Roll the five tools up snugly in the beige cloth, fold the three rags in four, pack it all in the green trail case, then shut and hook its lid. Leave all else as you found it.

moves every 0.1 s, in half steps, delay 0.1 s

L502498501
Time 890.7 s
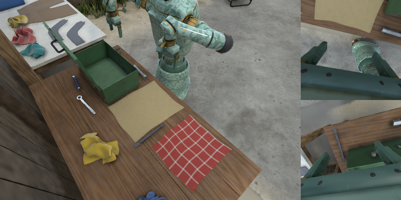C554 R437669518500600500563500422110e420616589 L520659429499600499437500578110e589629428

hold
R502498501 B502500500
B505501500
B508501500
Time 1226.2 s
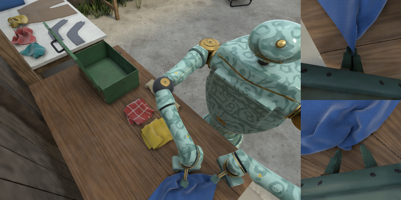C554 R535709296501600500400501501046e512636364 L575704289500600500476500597002e632639246

hold
hold
R500504500
R502512501
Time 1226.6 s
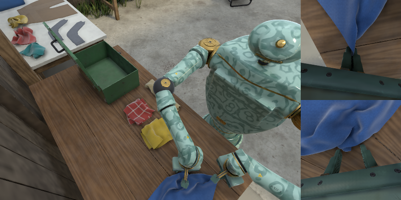C554 R535709296500600500400500500046e512637363 L575704289500600500476500597002e632639246

R502514501
R502514501
R502514501
R504512502
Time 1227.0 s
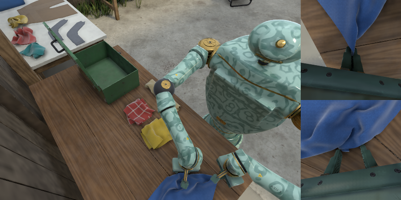C554 R535713296500600500400500500046e512639363 L575704289500600500476500597002e632639246

R502508501
hold
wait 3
R500500500
R500500500499500502491
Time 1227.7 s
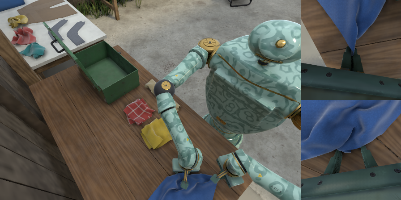C554 R535714296500600500400500500046e513640363 L575704289500600500476500597002e632639246

R502500501
hold
R501500503
R499502502500500500490
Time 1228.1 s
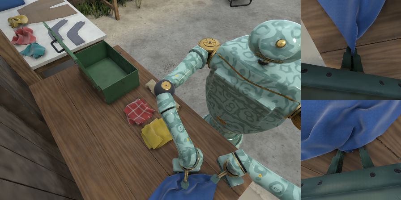C554 R535714296500600500400500500037e513640363 L575704289500600500476500597002e632639246

R500502500500500500491
R502502501500500500492
R502502501
hold
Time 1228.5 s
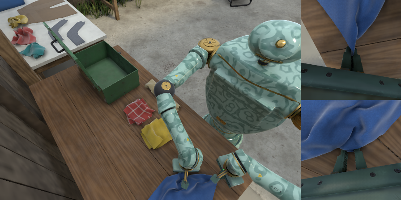C554 R535715296500600500400500500019e513640363 L575704289500600500476500597002e632639246

R500502500
R500502500500500500491
R500502500500500500491
R500504500500500500493
R500502500500500500493
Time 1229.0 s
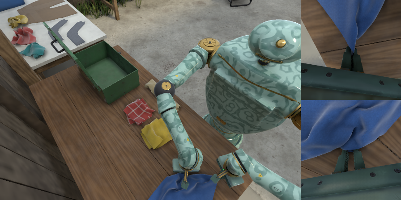C554 R535715296500600500400500500014e513640363 L575704289500600500476500597002e632639246

R499502502500500500493
R499502502500500500493
R499502502499500502494
hold
R500502500500500500500
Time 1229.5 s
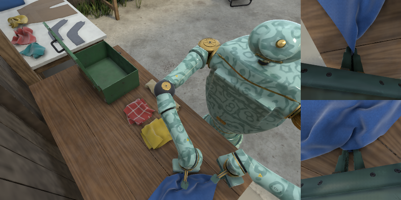C554 R535715296500600500400500500013e513640363 L575704289500600500476500597002e632639246

hold
hold
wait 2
R499488506500502500500
R498478513
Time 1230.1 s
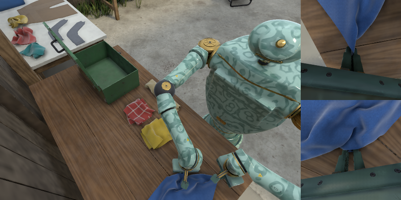C554 R535715296500600500400500500013e513640363 L575704289500600500476500597002e632639246

R499466520500504500500
R502462528500506500500
R500460531500506500500
R500466536500508500500
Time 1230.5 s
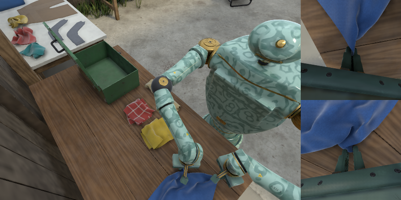C554 R535709300500600499400500503013e509636366 L575704289500600500476500597002e632639246

R500468540500510500500
R501472543501510498500
R502480537503506499500
R503488526503504499500
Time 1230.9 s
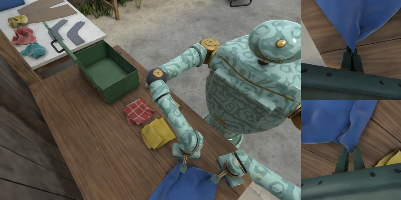C554 R535702308500600499400500510013e504631373 L575704289500600500476500597002e632639246

R502494514
hold
hold
hold
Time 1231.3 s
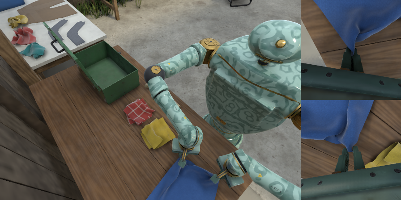C554 R535701312500600500401500511013e502630375 L575704289500600500476500597002e632639246

hold
R496482503 L494482490500506500500
R490464506 L488464480500510500500
R487446509 L482450473500512500500
R486438511 L479440471498514499500
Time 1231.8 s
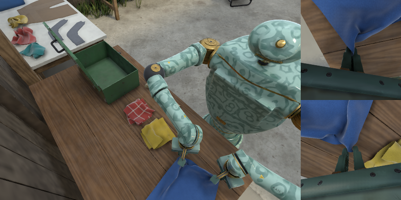C554 R534697312500600500401500511013e502628376 L574700287500600500480500598002e633637246

R488432510 L479434471500516500500
R490432511 L482432473500516500500
R495430511 L486430475500516500500
R495430509 L488428480500514500500
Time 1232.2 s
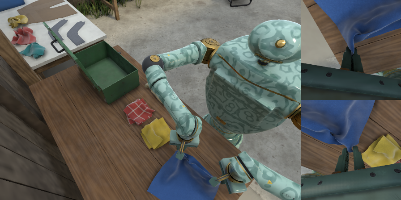C554 R531683314500600500401500511013e501619380 L569687281500600500491500600002e633629246

R498430508 L488426483500514500500
R499430511 L490424484498514499500
R503430513 L492424485498514499500
R505430512 L495424488500514500500
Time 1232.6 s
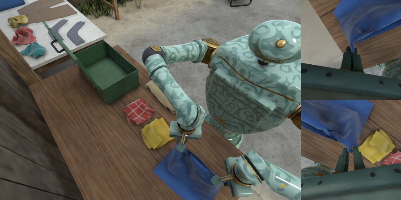C554 R530668316500600500401500511013e501610383 L567671277500600500502500600002e633621246

R508432511 L497426492500512500500
R510434512 L500428496500510500500
R513438518 L509430505
R520440522 L519432512500502500500
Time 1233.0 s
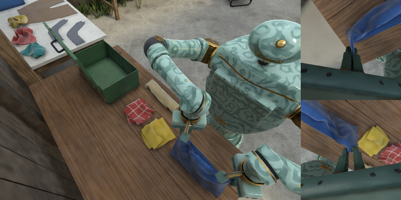C554 R532654319500600500401500511013e503602386 L566655275500600500511500599002e633612248

R524444523 L527438518
R527450523 L529446522
R523462521500500500500 L527458523
R517472515 L522468518e519468512
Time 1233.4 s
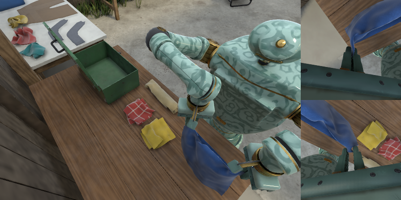C554 R536642323500600500401500511013e505595389 L571642278500600500511500599002e637603251

R509486509 L513482509e513478509
R505494503
L500500500
hold
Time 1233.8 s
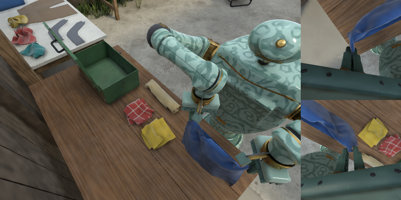C554 R539638325500600500401500511013e506593390 L574638280500600500511500599002e639599252

hold
hold
hold
L501500503
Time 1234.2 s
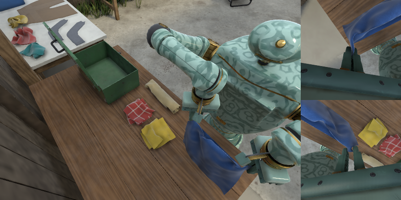C554 R539638325500600500401500511013e506593390 L574638280500600500511500599002e639599252

hold
hold
hold
hold
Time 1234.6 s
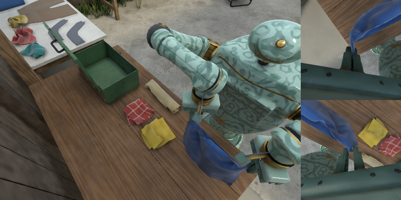C554 R539638325500600500401500511013e506593390 L574638281500600500511500599002e639599252

R501500503
R500500504 L504498500
R499500506 L505500498
R499500506 L508500497
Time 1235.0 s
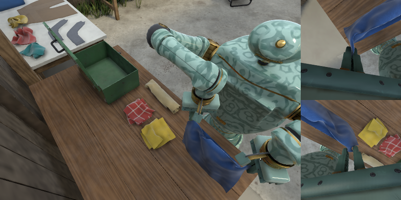C554 R539638325500600500401500511013e506593390 L575638281500600500511500599002e639599252

R498500508 L509500496e513494502
R498500508 L509500496
R500500509 L508500497
R500498500 L499498502
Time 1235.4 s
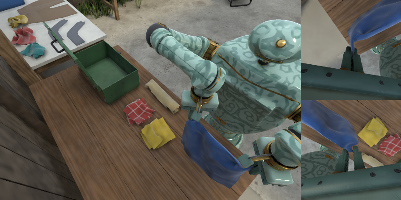C554 R538638327500600500401500511013e505593391 L576638280500600500511500599002e641598252

R502498496
hold
hold
hold
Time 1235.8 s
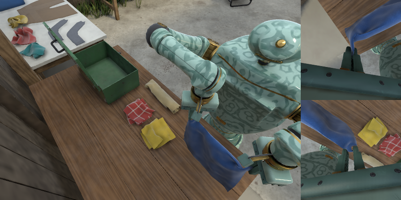C554 R538638327500600500401500511013e506593391 L576638280500600500511500599002e641598252

hold
hold
hold
hold
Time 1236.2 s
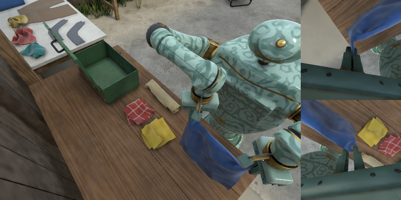C554 R538638327500600500401500511013e506593391 L576638280500600500511500599002e641598252

hold
hold
hold
hold
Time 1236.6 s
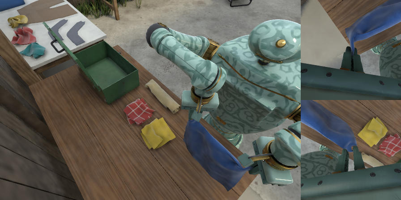C554 R538638327500600500401500511013e506593391 L576638280500600500511500599002e641598252

hold
hold
hold
hold
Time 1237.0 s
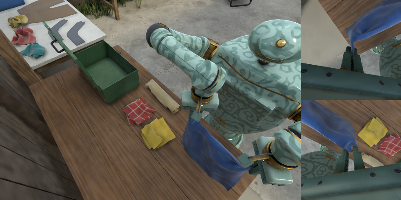C554 R538638327500600500401500511013e506593391 L576638280500600500511500599002e641598252

hold
hold
hold
hold
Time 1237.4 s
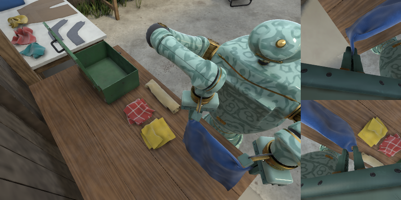C554 R538638327500600500401500511013e506593391 L576638280500600500511500599002e641598252

hold
hold
hold
hold
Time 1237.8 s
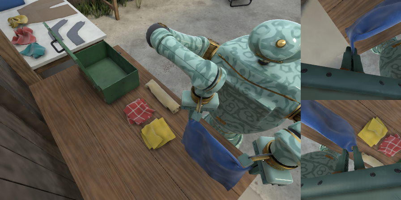C554 R538638327500600500401500511013e506593391 L576638280500600500511500599002e641598252

hold
hold
hold
hold
R510502512 L511504510
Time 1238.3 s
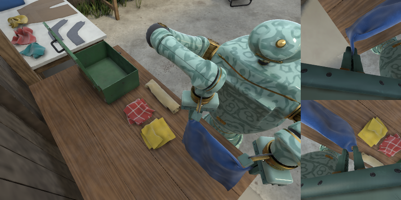C554 R538638327500600500401500511013e506593391 L576638280500600500511500599002e641598252

R520508522 L520508522
R530514529 L529512531
R534520531 L533518532502500501500
R534524531 L532524530
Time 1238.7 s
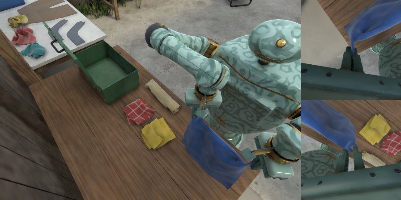C554 R543641331500600499401500511013e505594392 L580640285500600499511501599002e643598252

R533528528 L531528527
R530534524 L531534527
R527538523 L528538525
R512542511 L514540512
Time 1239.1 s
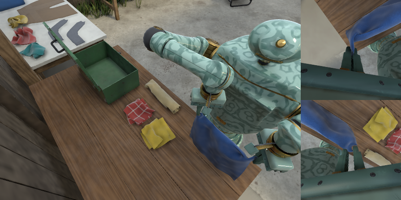C554 R550648337500600500401500511013e503597392 L587647290500600500511500599002e647601251

R496542498 L496542498
R482540486 L482542486
R472536479 L473536477
R468528475 L469526473
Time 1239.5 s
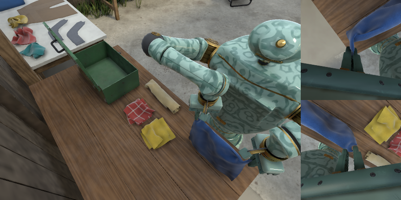C554 R548657335500600500401500511013e501602391 L585656289500600500511500599002e646606249

R464518473 L465520471
R462512469 L463516470
R460512468 L460512468
R460512468 L461512467
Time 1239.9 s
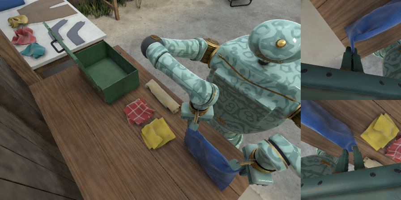C554 R540661329500600500401500511013e500605390 L578660283500600501511499599002e642610248

R460514468 L463514468
R463518472 L463518470
R466522474 L466522474
R468526475 L468526475
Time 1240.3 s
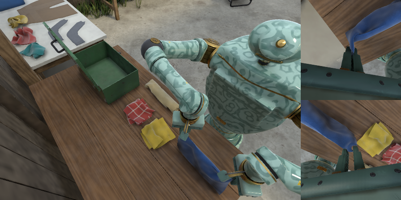C554 R532664322500600500401500511013e500607388 L569664276500600501511499599002e637613247

R468530475 L471530474
R470534476 L471534474
R471536478 L472536477
R471534478 L472536477
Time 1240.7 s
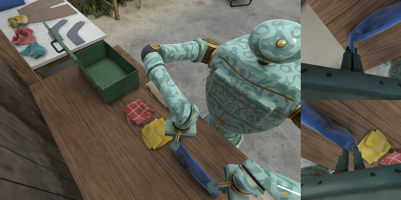C554 R525672317500600500401500511013e500611386 L562671270500600501511499599002e632617247

R471534478 L472534477
R471534478 L473534477
R472536479 L475534478
R474534480 L477532479
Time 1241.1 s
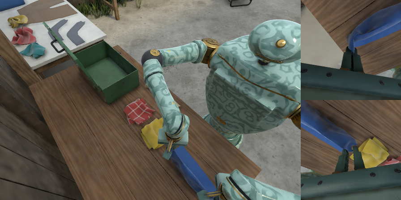C554 R519679312500600500401500511013e500616383 L556679266500600501511499599002e627622247

R478530482 L478530482
R482522486 L482524486
R487516491 L488518489
R493508496 L494508495498500499500
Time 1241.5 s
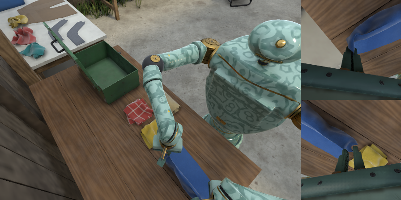C554 R514685308500600500401500511013e501620380 L551685262500600501511499599002e623627248

hold
R501500503
hold
hold
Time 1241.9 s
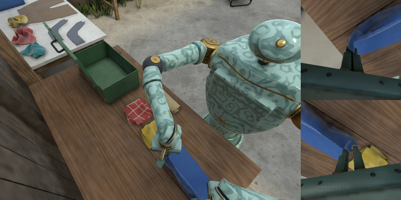C554 R514686308500600500401500511013e501621379 L551686262500600500511500599002e622627248

R509502509 L505504507499502502500
R520506519502502501500 L512512515499504502500
R528512525502504501500 L519518521500504500500
R533516528500506500500 L520522522500506500500
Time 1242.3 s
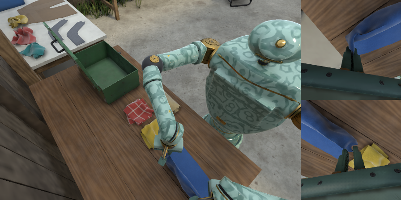C554 R516687310500600500401500512013e500621380 L552688264499600500513500599002e623628248

R533520528500506500500 L523526521
R533524528 L523528521500504500500
R534528526501504498500 L523528521500504500500
R531530523501504498500 L522530518500504500500
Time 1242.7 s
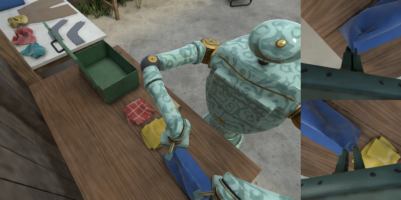C554 R523692316499600500401499516013e498623383 L557693268499600500516500599002e626631247

R529534522500504500500 L520530517500504500500
R528534521 L520532517501504498500
R526536520500504500500 L519532516
R524536519 L518532514500504500500
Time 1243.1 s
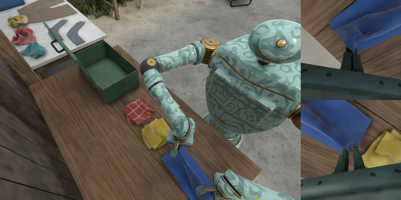C554 R529700321500600500402500518013e498628384 L561700271500600500519500598002e629635246

R522536518501502498500 L517532511
R518534514500502500500 L515528510
R512528511500502500500 L512522508500502500500
R510520507500502500500 L508516506
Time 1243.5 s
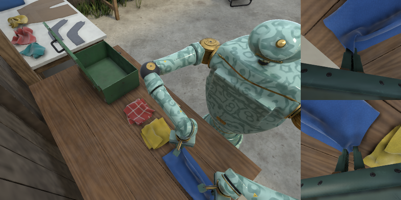C554 R533707324500600500402500521013e497633384 L564707273500600500520500598002e631638246

R506510505 L504510504
hold
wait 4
L501498498
hold
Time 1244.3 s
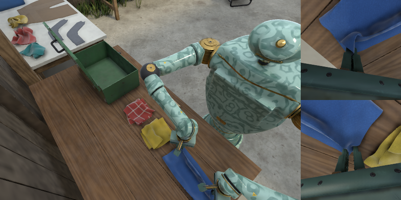C554 R534709324500600500402500521013e497635384 L565709274500600500521500598002e631640246

hold
hold
R502506501 L502504501
R502510501 L504510502498502499500
R501512503 L504514502
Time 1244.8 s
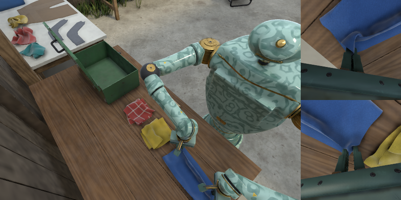C554 R534710324500600500402500521013e498635384 L565709274500600500521500598002e631640246

R501510503 L504512502
R501508503500502500500 L504506502
R502502501
R502500501
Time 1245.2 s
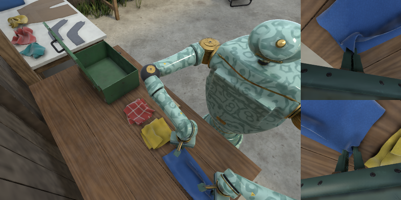C554 R535712325500600500402500522013e498636384 L566712274500600500522500598002e631641246

hold
R501500503500500500527 L500500500500500500538
hold
hold
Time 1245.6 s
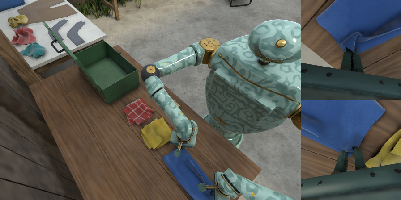C554 R535712325500600500402500522031e498637384 L566712274500600500522500598013e631641246

R500498500
hold
hold
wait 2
R504480509499502502500 L506478501500496500500
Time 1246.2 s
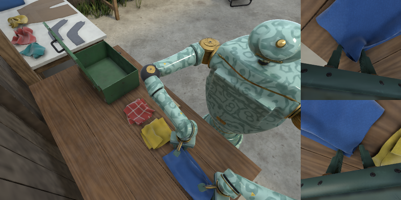C554 R535712325500600500402500522040e498637384 L566712274500600500522500598040e631641246

R506460514499504502500 L513458502500494500500
R504448511500510500500 L517448506500488500500
R501448503500516500500 L515448510500482500500
R495452493500522500500 L508452515500480500500
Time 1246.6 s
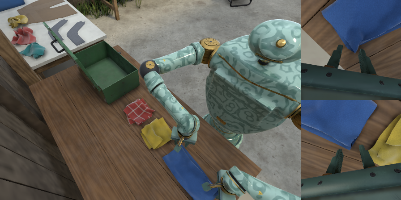C554 R535704327500600500404500527040e497633386 L568703275500600500515500599040e633637246

R490458484500524500500 L503458520500476500500
R483464471500526500500 L498466526500474500500
R479472462500526500500 L494474530501476498500
R479482462500520500500 L491484527501480498500
